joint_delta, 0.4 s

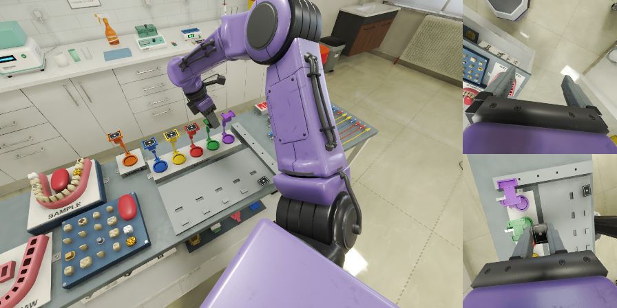R joints 146 25 -4 88 -17 -81 -43, 489 -468 196, -20 -27 -94, -92 37 9, 30. L joints 161 -17 -50 107 52 -89 -29, 380 448 343, 0 0 -100, 0 100 0, 94. Torso joints 826. Base. Head -53 48. Camera 97 -62 650, 40 -53 -75, -80 -61 0

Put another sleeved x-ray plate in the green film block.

R408501530359534456471498 L501500499501499500499500 B500500500
